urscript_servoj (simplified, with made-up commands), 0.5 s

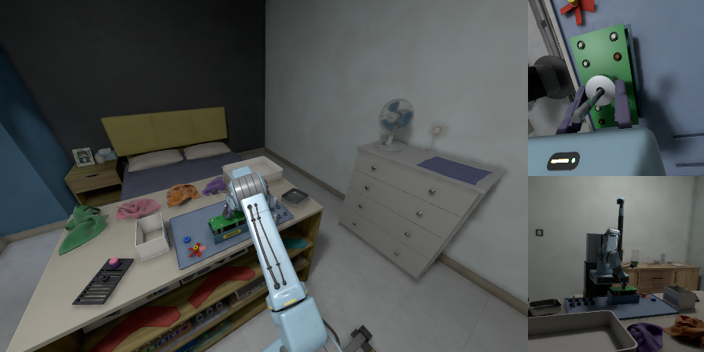R joints 6 57 -14 64 17 88 34, 705 -50 127, 1 49 -87, 100 -3 0, 39. Torso joints 516. Base. Camera 18 138 728, 74 -44 -50, -51 -86 0
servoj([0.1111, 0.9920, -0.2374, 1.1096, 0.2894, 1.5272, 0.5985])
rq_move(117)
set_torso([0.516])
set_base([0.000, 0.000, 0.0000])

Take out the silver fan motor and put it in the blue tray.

servoj([0.1089, 0.9357, -0.2435, 1.0699, 0.2275, 1.6285, 0.6152])
rq_move(151)
set_base([0.000, 0.000, 0.0001])
